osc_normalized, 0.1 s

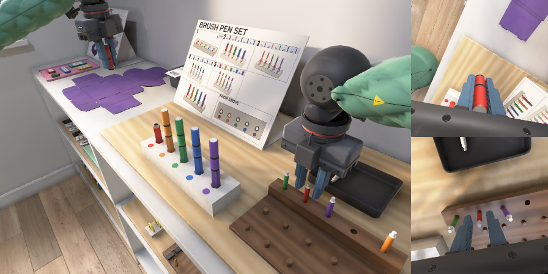R 643 -24 85, 1 0 -100, -18 -98 0, 24. L 654 571 219, 0 0 -100, 99 11 0, 17. Camera 277 -103 435, 62 55 -56, 63 -78 -6

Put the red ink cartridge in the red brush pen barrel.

[-0.002, 0.002, 0.000, 0.000, 0.000, 0.000, 0.99, 0.000, 0.000, 0.000, 0.000, 0.000, 0.000, 0.80]
